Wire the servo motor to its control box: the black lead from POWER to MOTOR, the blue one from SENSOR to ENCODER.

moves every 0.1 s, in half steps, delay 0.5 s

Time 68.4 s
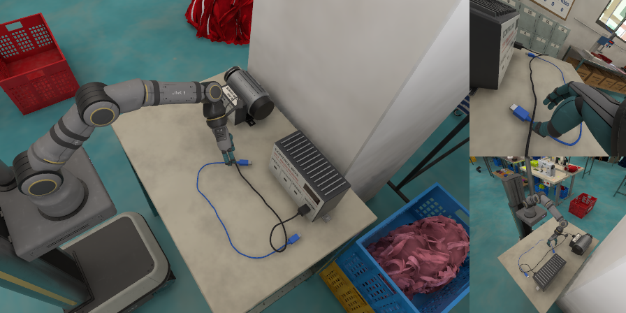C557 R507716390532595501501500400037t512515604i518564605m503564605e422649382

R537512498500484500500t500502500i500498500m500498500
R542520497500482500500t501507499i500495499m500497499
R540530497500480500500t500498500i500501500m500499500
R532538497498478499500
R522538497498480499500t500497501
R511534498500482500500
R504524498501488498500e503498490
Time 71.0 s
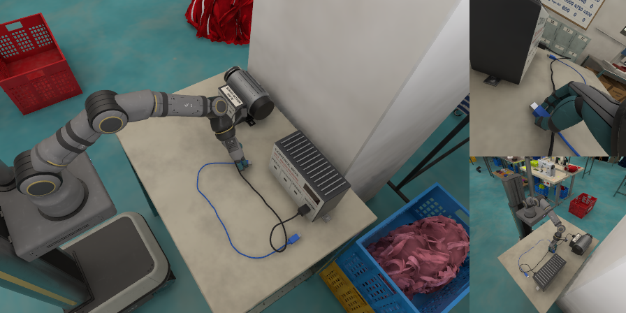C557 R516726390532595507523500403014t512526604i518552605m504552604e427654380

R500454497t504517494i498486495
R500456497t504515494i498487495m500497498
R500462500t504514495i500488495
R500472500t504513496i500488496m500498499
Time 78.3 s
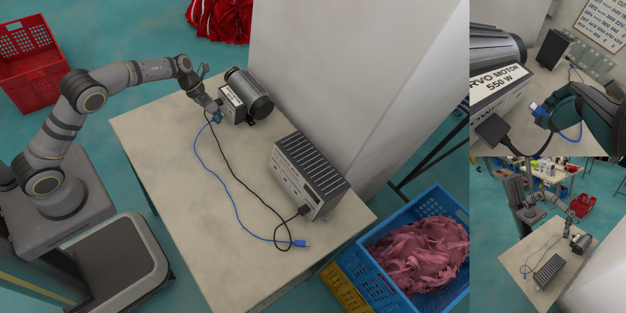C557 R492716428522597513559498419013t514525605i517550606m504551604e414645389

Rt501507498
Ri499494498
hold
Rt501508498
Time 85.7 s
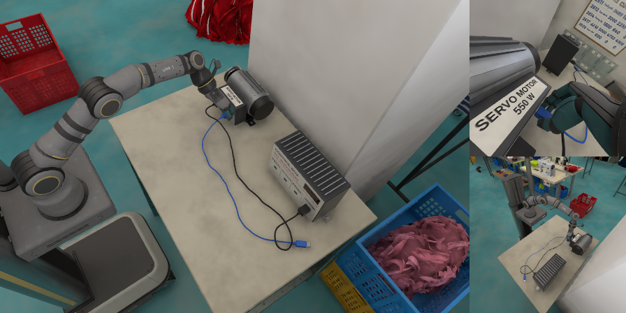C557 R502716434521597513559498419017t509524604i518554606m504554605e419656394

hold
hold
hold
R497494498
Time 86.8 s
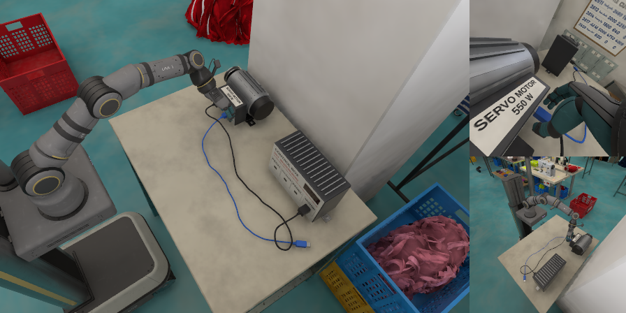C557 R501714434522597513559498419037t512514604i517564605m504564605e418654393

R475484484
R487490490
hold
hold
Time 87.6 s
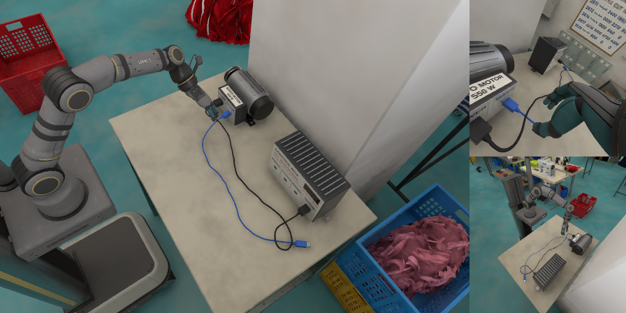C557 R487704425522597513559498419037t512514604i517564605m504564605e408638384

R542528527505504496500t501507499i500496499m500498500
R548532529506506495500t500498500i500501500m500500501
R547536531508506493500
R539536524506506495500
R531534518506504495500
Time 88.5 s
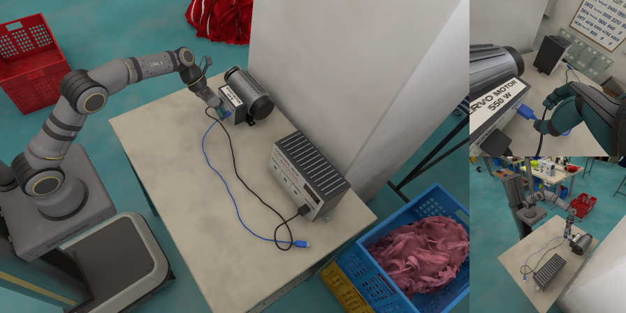C557 R497711431525596516555499417032t513517604i517562605m504563606e416649390

hold
hold
hold
hold
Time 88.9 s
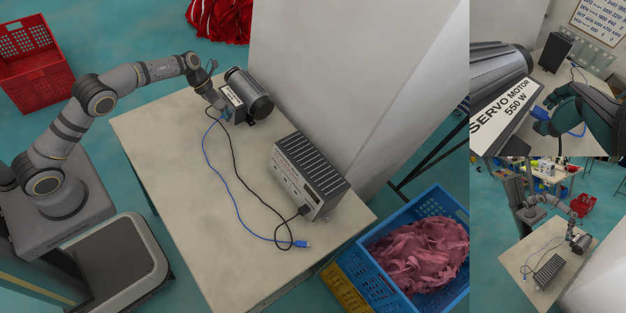C557 R500715434527595517554500416033t513516604i517562605m504563606e418652392

hold
Rt500504500i500496500m500494499
hold
Rt500504500i500496500m500494499
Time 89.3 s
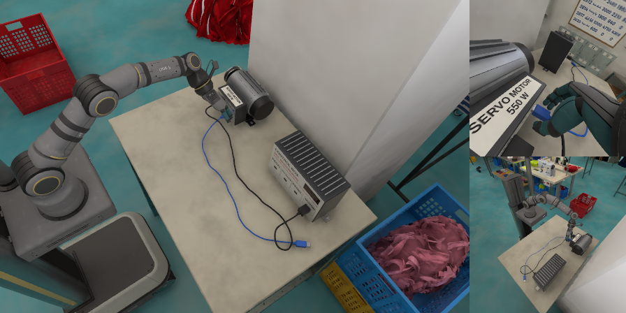C557 R500716434527595517553500415033t513516604i517562605m504563606e418653392

Rt500503500i500496500m500495500
Rt500503500i500496500
Rt500503500i500496500m500496500
Rt500503500i500496500m500495500
Rt500503500i500496500m500501500
Rt500503500i500495500
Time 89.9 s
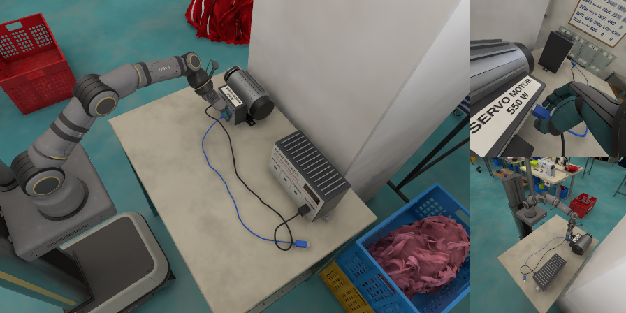C557 R500716434527595517553500415023t513521604i517557605m504556605e418653392

Rt500504500i500495500
Rt500499500i500499500m499500500
Rt501511497i500491497m500495499
R502500501t502523491i499483493m500491497
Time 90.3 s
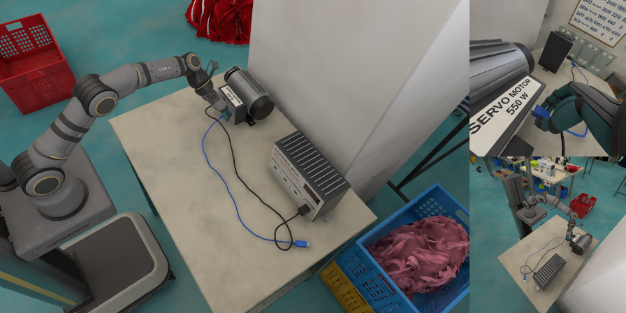C557 R500716433527595517553500415017t513523604i517553605m504553605e418653392

Rt504532485i499478489m501489495
R502500501500502500500t504530485i499478489
R500500503500504500500t504531485i499477489m500489496
R504500505500506500500m500489496
R506500509500508500500
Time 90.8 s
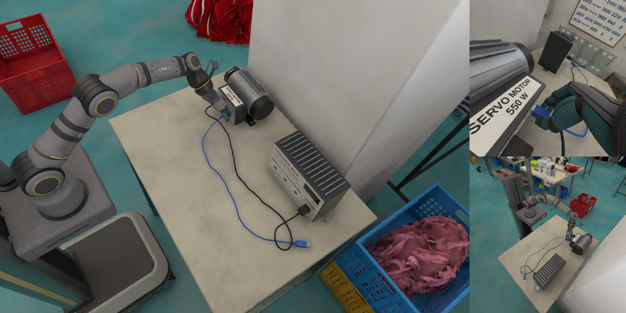C557 R500716433527595517553500415013t513526604i518551606m503553605e418653392

R509500512
R510502513503506500500
R512502514503504500500
R514502515501504498500
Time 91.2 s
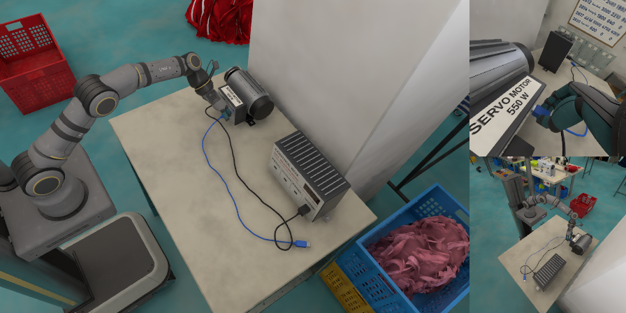C557 R500716434528595516552500415011t513527604i518550605m504552605e418654393

R512502517t507530485
R514504518
R514504518t506530485
R514504518
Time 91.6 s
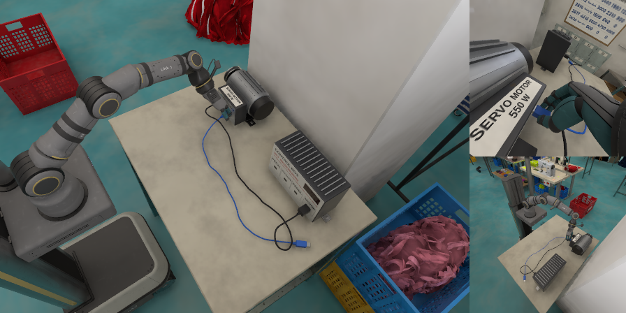C557 R501716434528595515548500412011t511528604i519550605m504552605e419657395

hold
R512504511
R511506508503494500500
R512506507503490500500
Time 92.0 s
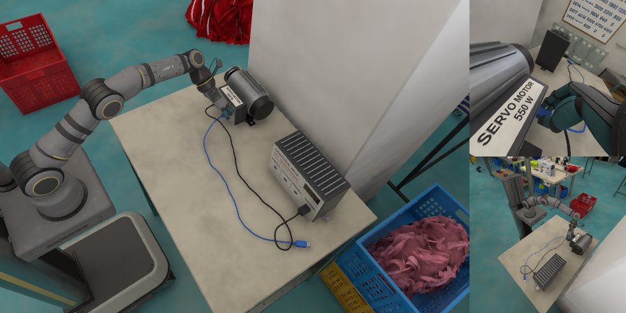C557 R502716435529595514546499411011t510528603i519551606m504552605e420660396

R510504503503488500500
R507504500501488498500
R504502498501490498500
R502502497500492500500
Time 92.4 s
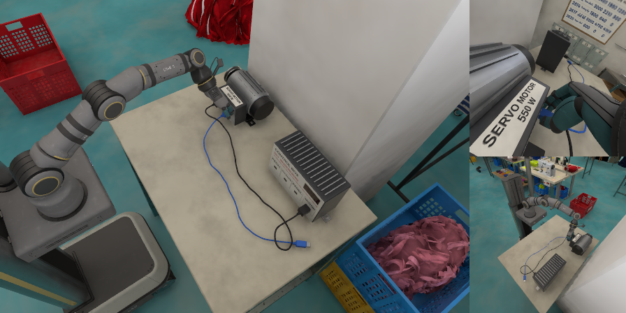C557 R502716435529595514546499411010t507529603i519551606m504553605e420661396

R502502497500494500500
hold
hold
hold
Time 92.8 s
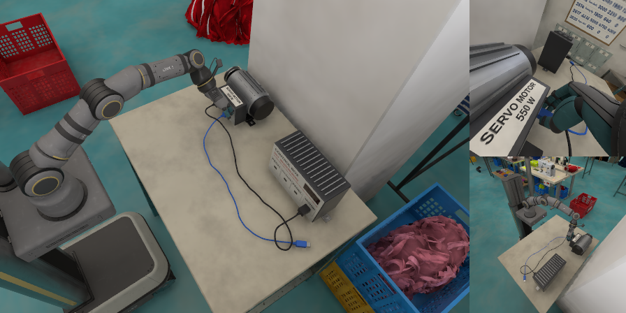C557 R502716435528595516551500414011t508528603i519551606m504552605e419657395

hold
hold
R501502498
R500502497t506529485i497478489
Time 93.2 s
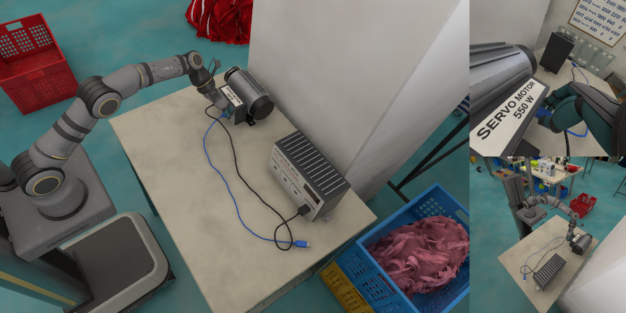C557 R502716435528595517553500415011t509528603i519551606m504552605e419655394

hold
R500502497
Rt505530485
hold
R500500497
hold
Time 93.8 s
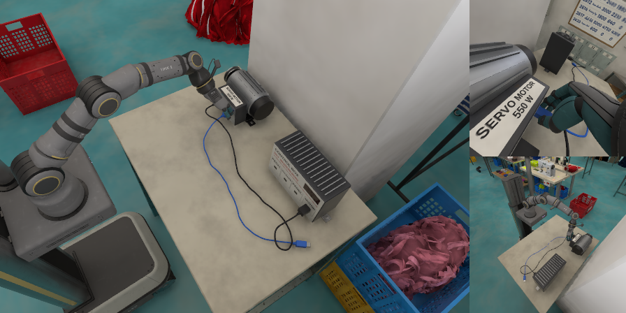C557 R502716435528595517553500415011t510528603i519551606m504552605e419655394

hold
Rt502516495i498488496m500495498
Rt501500500i500499500m500499500
Rt500499500i500501500m500501500
Rt500499500i500501500m500502500
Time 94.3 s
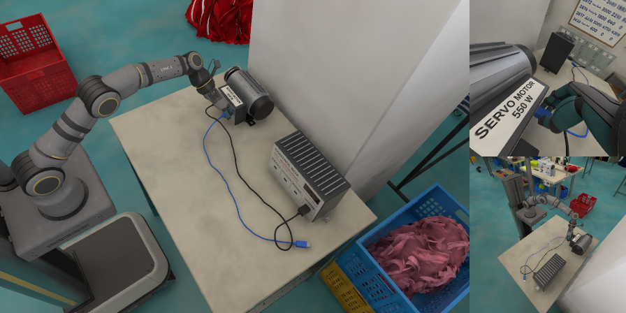C557 R502716435528595517553500415011t509528603i519550605m504552605e418655393

Rt500499499i500502499m500502499
Rt500498500i500503500m500503500
Rt501492500i500510499m500508500
Rt502489501i499511500m500510500
Rt502492501m499507500
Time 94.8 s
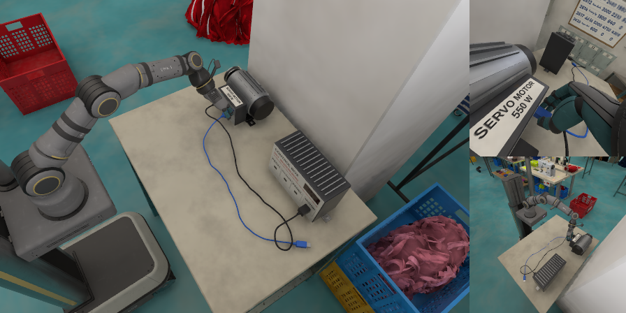C557 R502716434528595517553500415015t509525604i519552606m504553606e418654393

Rt502496501
hold
Rt501500500
hold
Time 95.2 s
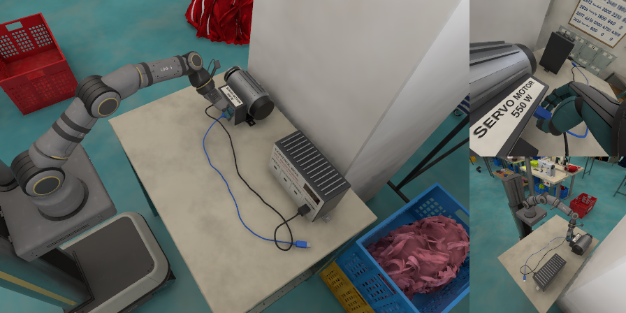C557 R502716434528595517553500415026t510521604i519558605m504559605e418654393

hold
R498494496
R492484494
R475468484
R453452469
R440448460
R437454457
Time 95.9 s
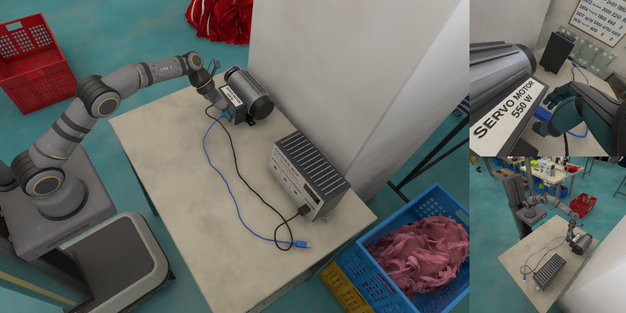C557 R502716434528595517553500415037t512515605i518564605m503564605e418654393

R446466465
R459474474
R475482484e486478479
R487490490
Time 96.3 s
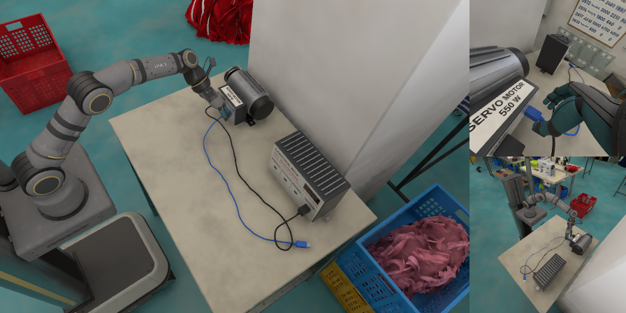C557 R497711432528594517553500415037t512515605i518564605m503564605e416649391

hold
hold
hold
hold
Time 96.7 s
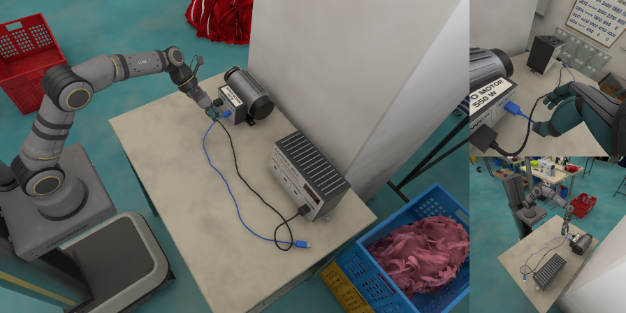C557 R488704426528594517553500415037t512515605i518564605m503564605e407638384

B500494500
B500484500
B500472500
B499461500
B499451500
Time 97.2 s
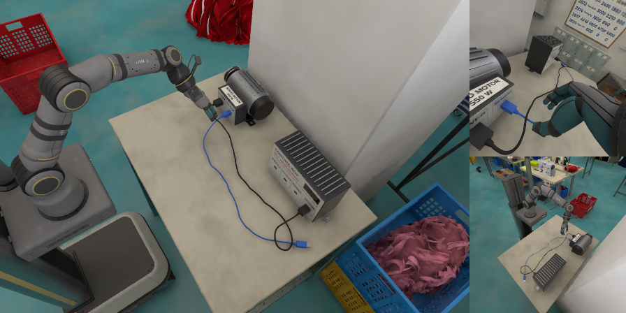C557 R487704425528595517553500415037t512515605i518564605m503564605e407637383

B499443500
B500437500
B499433500
B499431500
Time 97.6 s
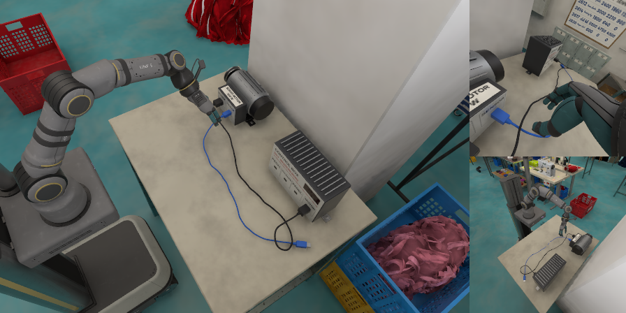C557 R493704417528595517553500415037t512515605i518564605m503564605e413637374

B499431500
B499433500
B499438500
B500445500
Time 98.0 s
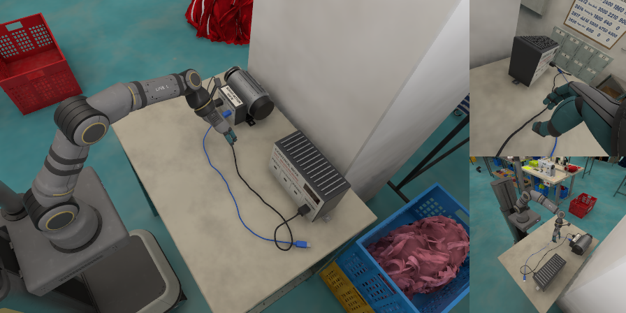C557 R507704396528595517553500415037t512515605i518564605m503564605e427637353

B500454500
B499463500
B499475500
B500487500
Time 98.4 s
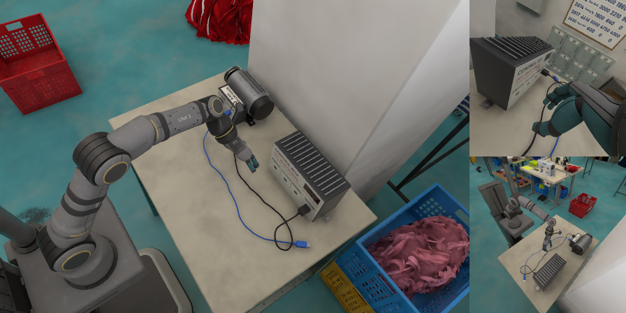C557 R522704372528595517553500415037t512515605i518564605m503564605e442637330

hold
hold
hold
hold
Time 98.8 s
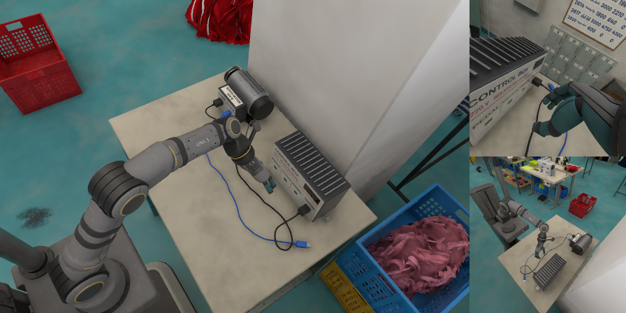C557 R531704358527595517553500415037t512515605i518564605m503564605e451637317

R504498495t500501500i500499500m500499500
R510496480500504500500i500498500
R521492458500508500500
R537488430500516500500
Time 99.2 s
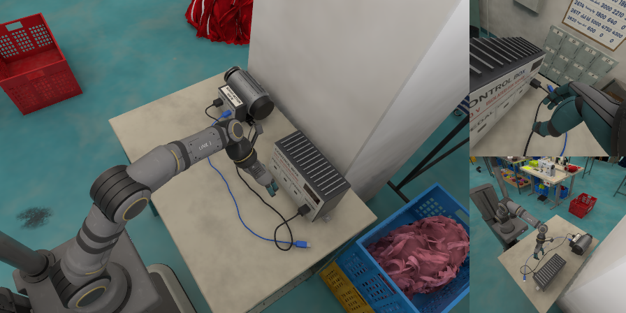C557 R532704358528595517553500415037t512515605i518564605m503564605e452637316

R551486409500520500500
R558492396500522500500
R559502392500524500500
R559518392500524500500
R555530397500524500500
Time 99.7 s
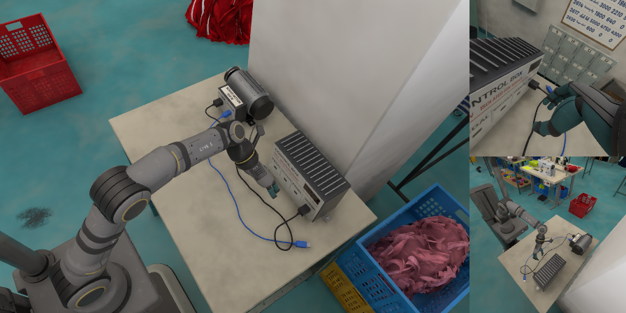C557 R534703354528595516551500414035t512515605i518563605m503563605e452637315

R549540409500520500500
R540542427500516500500
R527536448
R519526464501506498500
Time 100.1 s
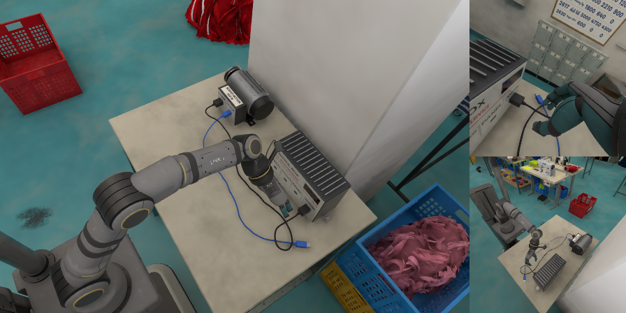C557 R542702340530595513541500409035t512515605i518563605m503563605e454637312

R510516480501504498500
R506508489
R504504495
hold
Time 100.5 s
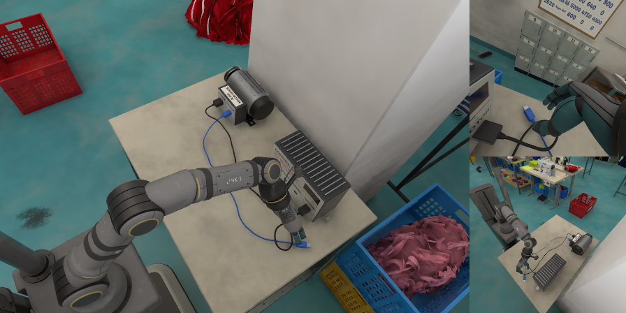C557 R550708324531595510530500405035t512515605i518562605m503563605e460640310

hold
hold
hold
R507514500499502502500t500501500
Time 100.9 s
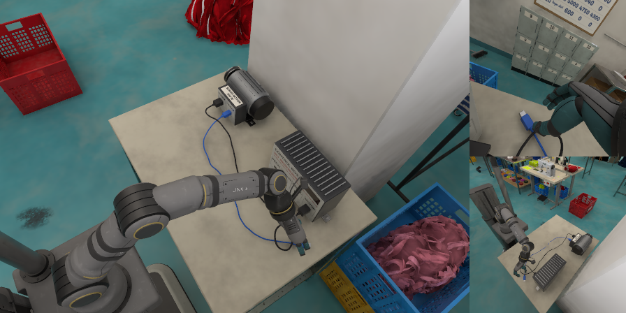C557 R553712320532594509527500404035t512515605i518562605m503563605e462641309

R516530502
R520548503499504502500
R519558504500506500500
R513558502
R509550502e521526506
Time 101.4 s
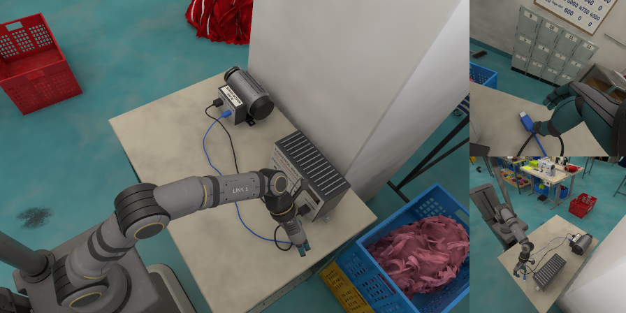C557 R553712320532594509527500404035t512516605i518562605m503563605e462641309

R504536501498502499500e514518501
R503524500
R500514500
hold
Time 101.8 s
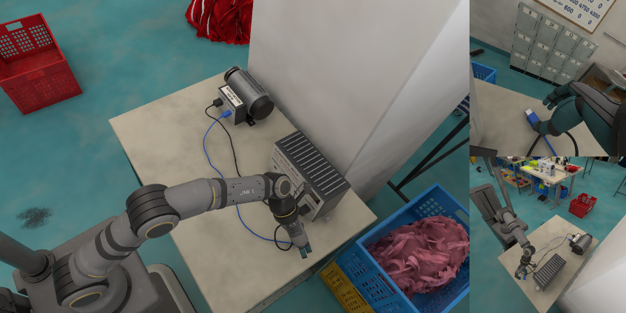C557 R556721320531595508524500403034t512516605i518562605m503563605e467647312

R500502500
Rm500499500
hold
hold
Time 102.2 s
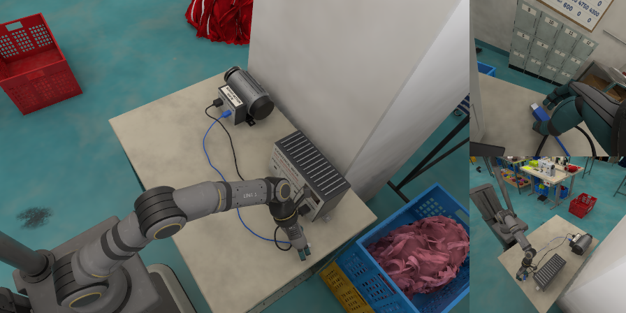C557 R557726320532595507523499403034t512516605i518562605m503563605e469650312

Rt500506500i500494500m500495500
Rt500511500i500489500m500489500
Rt500505499i500497499m500498500
R500502500t501516495i499490497m500495498
Rt503526490i499483494m500492497
Rt504531486i499479492m500488496
R502496497t503520492i499484494m500493498
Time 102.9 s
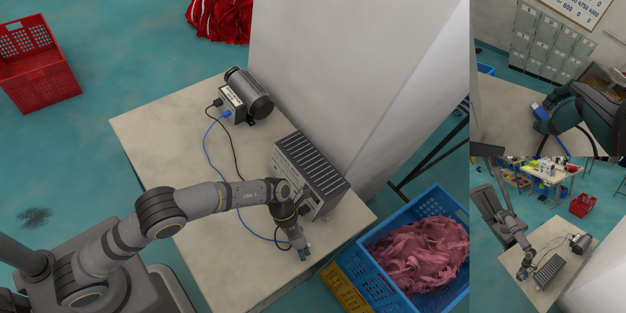C557 R557726320532595506523499403028t513519605i518559606m504560605e469650312

R506492489t503517493i499486495m500495498
R509488482503500500500
R513486472
R516488469
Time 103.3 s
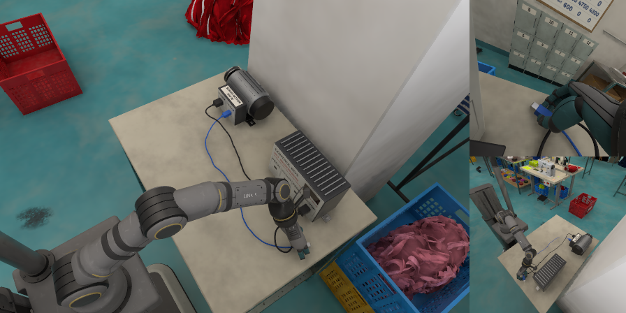C557 R557726320532595507523499403011t512529603i518553605m504553604e469650312

R516490472
R511492478
R508494486
hold
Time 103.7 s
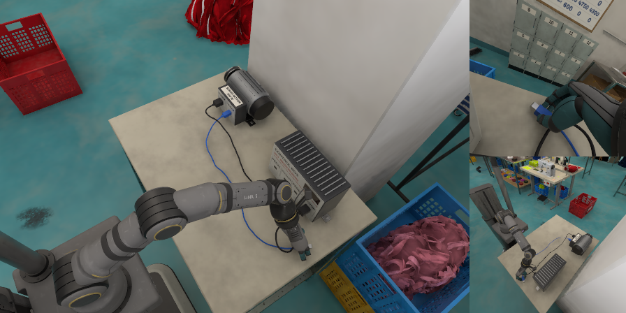C557 R558725319532595507523500403012t513529603i517554605m503553604e469650312

hold
R501500498
hold
hold
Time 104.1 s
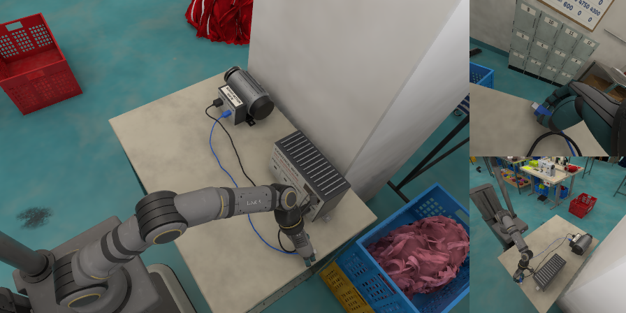C557 R560724314532595508523500403012t513529603i517554605m503553604e469649309

R492498481500498500500
R479496462500494500500
R456490442500490500500t501517493
R435484436500488500500
R414478448500486500500t502521491i500483493m500494498
R401474468499484502500t503524489i500481492m501493497
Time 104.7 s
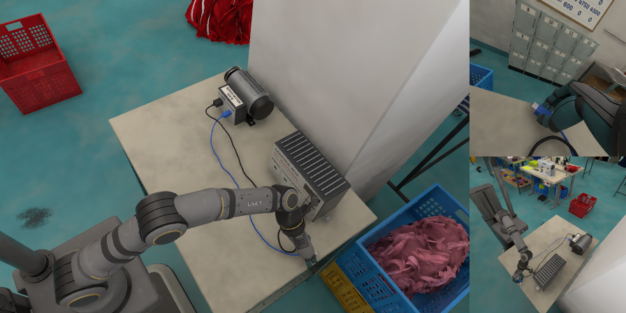C557 R560724314532595508523500403012t513529603i517554605m503553604e469649309

R397468500499484502500t504526487i500479491m501492497
R401466528499484502500
R411466555499486502500t504528486i497479491m500490496
R422468574499486502500t505527487i495483492
